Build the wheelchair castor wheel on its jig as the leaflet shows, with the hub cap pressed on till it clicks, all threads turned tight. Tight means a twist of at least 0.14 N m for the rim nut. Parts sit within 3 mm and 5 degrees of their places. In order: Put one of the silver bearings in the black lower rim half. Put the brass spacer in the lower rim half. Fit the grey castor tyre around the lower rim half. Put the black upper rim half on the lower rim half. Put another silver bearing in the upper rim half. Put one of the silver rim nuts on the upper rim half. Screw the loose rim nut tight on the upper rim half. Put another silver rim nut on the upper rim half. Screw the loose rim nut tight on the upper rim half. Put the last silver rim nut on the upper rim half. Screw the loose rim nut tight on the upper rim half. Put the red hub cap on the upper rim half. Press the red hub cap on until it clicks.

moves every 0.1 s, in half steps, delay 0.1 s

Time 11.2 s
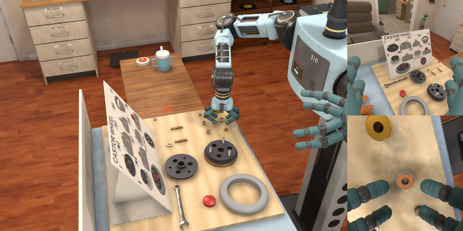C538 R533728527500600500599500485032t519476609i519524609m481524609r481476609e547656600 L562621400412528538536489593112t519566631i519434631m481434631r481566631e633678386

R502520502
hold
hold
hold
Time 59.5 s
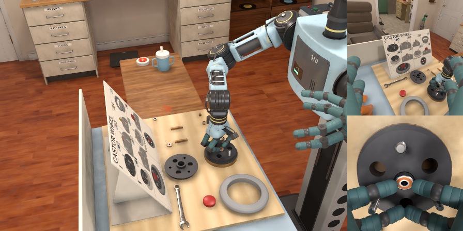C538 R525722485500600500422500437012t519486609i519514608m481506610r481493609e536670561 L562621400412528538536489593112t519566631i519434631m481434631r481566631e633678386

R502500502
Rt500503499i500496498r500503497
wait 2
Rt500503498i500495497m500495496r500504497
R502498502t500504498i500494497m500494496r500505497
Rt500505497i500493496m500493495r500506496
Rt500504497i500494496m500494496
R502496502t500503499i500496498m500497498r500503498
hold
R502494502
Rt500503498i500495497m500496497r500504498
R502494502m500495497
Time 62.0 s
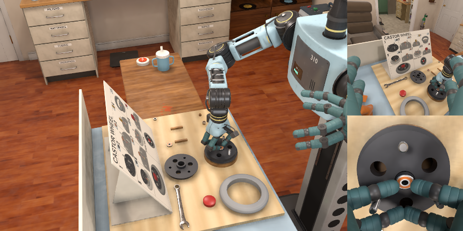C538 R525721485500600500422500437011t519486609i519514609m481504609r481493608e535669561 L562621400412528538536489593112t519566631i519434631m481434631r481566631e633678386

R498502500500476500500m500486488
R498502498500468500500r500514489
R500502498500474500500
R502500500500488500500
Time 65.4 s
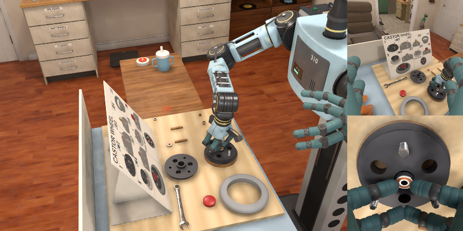C538 R525721485488599512426499433011t519486610i519513609m481504609r481493608e534668555 L562621400412528538536489593112t519566631i519434631m481434631r481566631e633678386

R502498502502500504500r500509494
hold
hold
hold
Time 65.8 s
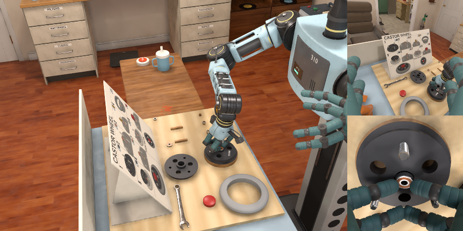C538 R524720485485598513426498433011t519486610i519513609m481504609r481493609e534668554 L562621400412528538536489593112t519566631i519434631m481434631r481566631e633678386

R502498502504504500500
R504496502508508503500e497492484
R504496502512510503500
R504496502514510505500e494482472
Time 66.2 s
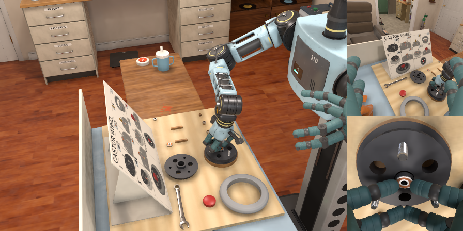C538 R525720485485597517424499435011t519486610i519513609m481504609r481493609e534667553 L562621400412528538536489593112t519566631i519434631m481434631r481566631e633678386

R502496502514510505500
R502496502514508505500e494478472
hold
Rt500507494i500491494
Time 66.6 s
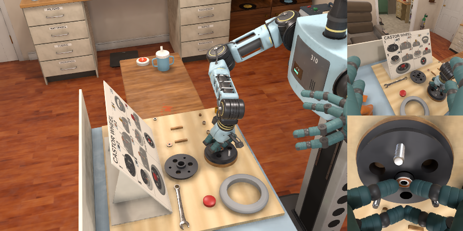C538 R525720485483595526420503440011t519486610i519513608m481504609r481493609e533664548 L562621400412528538536489593112t519566631i519434631m481434631r481566631e633678386

hold
hold
R502496500512498503500e498484474
R504494498524492506500e497470452
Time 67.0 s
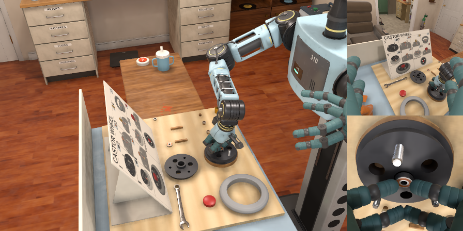C538 R525720485483595527420503440011t519486610i519513608m481504609r481493609e533663547 L562621400412528538536489593112t519566631i519434631m481434631r481566631e633678386

R502492496529484512500e496456442
R502492496525476514500e496450448
R500494496517468513500e495450464
R500496498509464509500e493454479
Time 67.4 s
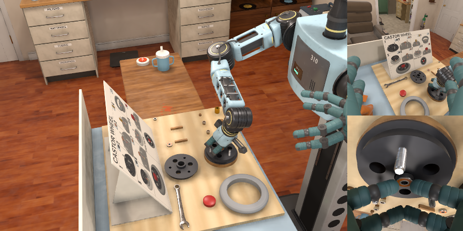C538 R525719485474588539426508433011t519486609i519513609m481504609r481493609e532657539 L562621400412528538536489593112t519566631i519434631m481434631r481566631e633678386

R500498500504462504500
R500498500500464500500
R500498500500476500500
R500498500500488500500
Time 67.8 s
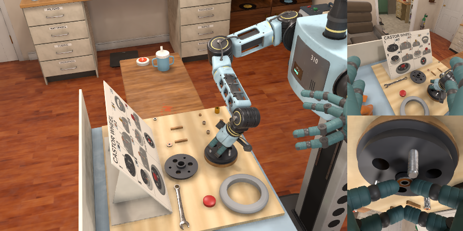C538 R524718484463586534444508418011t519486609i519513609m481504609r481493609e531650538 L562621400412528538536489593112t519566631i519434631m481434631r481566631e633678386

hold
hold
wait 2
R502500504496500504500
R502500504493500510500
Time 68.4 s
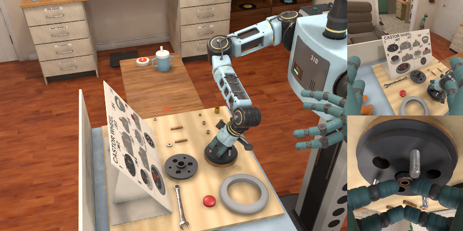C538 R524718484462586533445508417011t519486609i519513609m481504609r481493609e531650538 L562621400412528538536489593112t519566631i519434631m481434631r481566631e633678386

R504500504491498511500
R504500504491498511500
R504500504493500508500
hold
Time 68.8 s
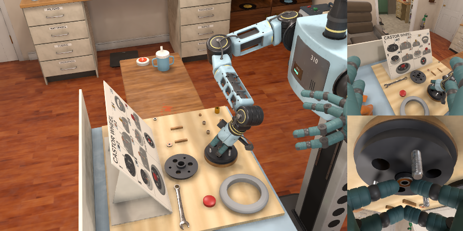C538 R524718484457585529445501416011t519486609i519513609m481504609r481493609e530650540 L562621400412528538536489593112t519566631i519434631m481434631r481566631e633678386

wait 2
Rt500506496i500489492
R500500502
hold
R500502502
R500502504500500502500
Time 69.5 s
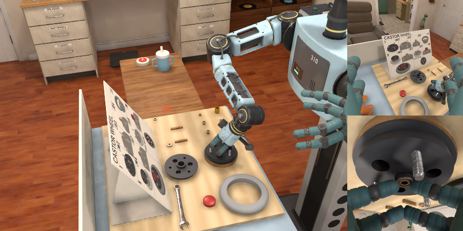C538 R524719484456585528445499417011t519486609i519513609m481504609r481493609e530650540 L562621400412528538536489593112t519566631i519434631m481434631r481566631e633678386

hold
R500504502
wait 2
R500502504496498496500
R500500504495498492500
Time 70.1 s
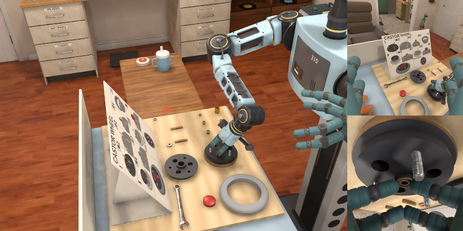C538 R524719484456585528445499416011t519486608i519513609m481504609r481493609e530650540 L562621400412528538536489593112t519566631i519434631m481434631r481566631e633678386

R498500504493500489500
R498500504495500492500
R498500504496500494500
hold
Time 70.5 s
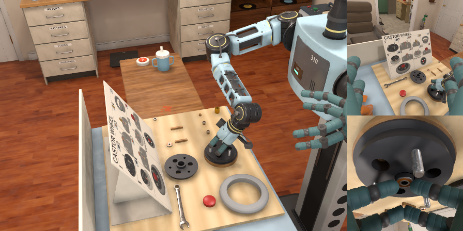C538 R524719484460588525445499416011t519486608i519513609m481504609r481493609e530650543 L562621400412528538536489593112t519566631i519434631m481434631r481566631e633678386

R500500504502500502500
R500500504504500506500
R502502504503500508500
R502502502503500508500
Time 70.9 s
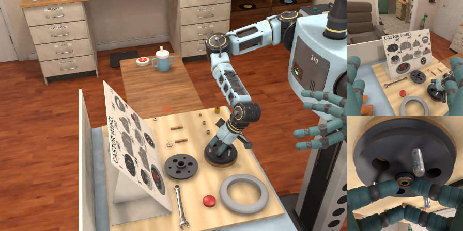C538 R524719484460588525446499416011t519486608i519513609m481504609r481493609e530650543 L562621400412528538536489593112t519566631i519434631m481434631r481566631e633678386

R502504502504500506500
R502504502504500504500
hold
hold
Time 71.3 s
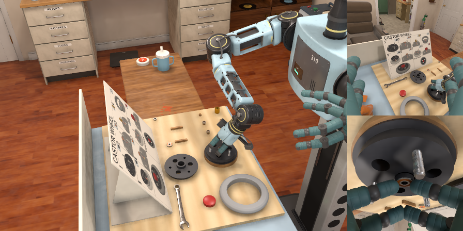C538 R524719484456586527446499416011t519486608i519513609m481504609r481493609e530650541 L562621400412528538536489593112t519566631i519434631m481434631r481566631e633678386

hold
R500504504502496502500
R500504502502492502500
R500504502502488502500e500494496
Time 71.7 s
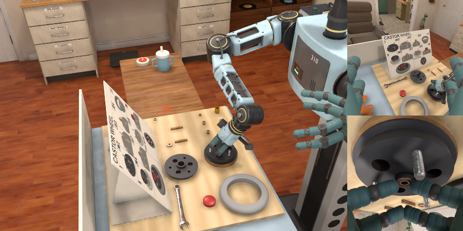C538 R524719484456585527446499416011t519486608i519513609m481504609r481493609e530650540 L562621400412528538536489593112t519566631i519434631m481434631r481566631e633678386

R500504502502486500500t500506498i500489492
R500504502500486500500
R500504502500486500500
R500502502500484500500
